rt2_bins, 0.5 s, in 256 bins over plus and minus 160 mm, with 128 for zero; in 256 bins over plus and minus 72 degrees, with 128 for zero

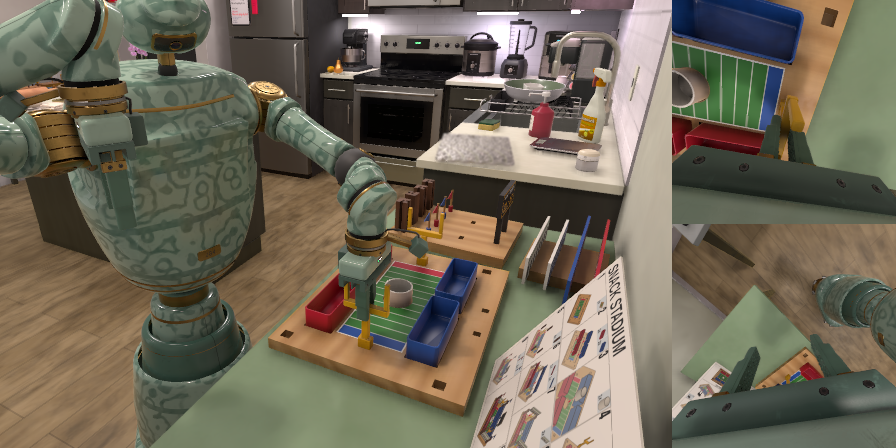R 429 -273 347, 1 0 -100, -97 26 -1, 71. L 576 41 101, 1 1 -100, 26 -96 -1, 12. Base. Camera 993 -480 566, -62 67 -41, 73 68 0

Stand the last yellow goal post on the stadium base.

0 128 128 128 128 128 128 91 127 128 125 128 128 128 255 128 128 128
